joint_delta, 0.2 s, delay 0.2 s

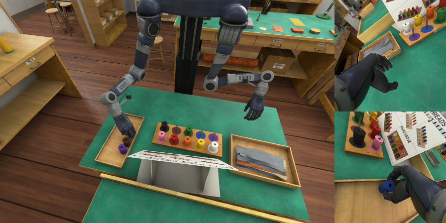R joints 48 25 -40 76 49 -79 -67, 493 -247 52, 0 0 -100, 57 82 0, 36, tips 15 21 124, 24 72 125, 6 72 126, -10 40 66, -22 39 59. L joints -12 6 98 107 33 -107 -74, 234 426 95, 0 -12 -99, -100 0 0, 47, tips 15 -16 124, 21 -78 125, 4 -78 125, -13 -78 122, -28 -80 109. Torso joints 674. Base. Camera 924 78 836, -62 -14 -77, -22 98 0

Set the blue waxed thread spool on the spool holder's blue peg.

R500500500500500500500481t500507499i500496500m500495499r500500499l501500499 L500500500500500500500499t500500500i500500500r500500500l500500500 B500500500
